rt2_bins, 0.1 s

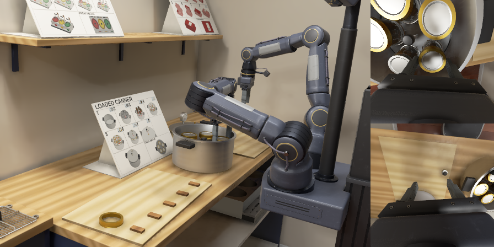R 431 -339 232, 0 0 -100, -17 99 0, 76. L 420 -65 118, 0 0 -100, -33 -94 0, 70. Base. Camera -241 1505 613, 46 -85 -25, -87 -49 7

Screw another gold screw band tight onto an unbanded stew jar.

0 128 128 128 128 128 128 80 128 128 128 128 128 128 57 128 128 128
